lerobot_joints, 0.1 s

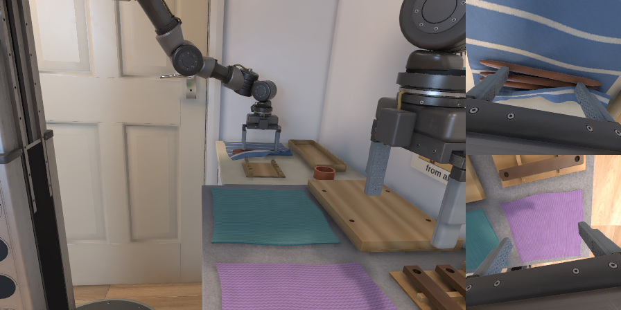R joints 70 47 -92 81 -71 -11 122, 519 -401 180, 0 0 -100, 0 -100 0, 110. L joints 27 15 3 50 -47 -74 -60, 541 373 26, 0 0 -100, 100 -9 0, 110. Torso joints 916. Base. Camera 267 -686 335, 15 94 -30, 99 -15 5
{"right_j1.pos": 69.7, "right_j2.pos": 47.2, "right_j3.pos": -91.6, "right_j4.pos": 81.0, "right_j5.pos": -71.4, "right_j6.pos": -10.9, "right_j7.pos": 122.2, "right_grip.pos": 100, "left_j1.pos": 27.4, "left_j2.pos": 15.3, "left_j3.pos": 3.1, "left_j4.pos": 49.6, "left_j5.pos": -46.6, "left_j6.pos": -73.5, "left_j7.pos": -59.5, "left_grip.pos": 100, "t1.pos": 915.8, "forward.pos": 0.0, "left.pos": 0.0, "turn_left.pos": 0.0}

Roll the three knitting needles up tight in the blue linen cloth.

{"right_j1.pos": 69.7, "right_j2.pos": 47.2, "right_j3.pos": -91.6, "right_j4.pos": 80.9, "right_j5.pos": -71.4, "right_j6.pos": -10.9, "right_j7.pos": 122.2, "right_grip.pos": 100, "left_j1.pos": 28.7, "left_j2.pos": 17.1, "left_j3.pos": 3.1, "left_j4.pos": 46.5, "left_j5.pos": -46.3, "left_j6.pos": -71.5, "left_j7.pos": -61.4, "left_grip.pos": 100, "t1.pos": 915.8, "forward.pos": -0.1, "left.pos": 0.0, "turn_left.pos": 0.0}
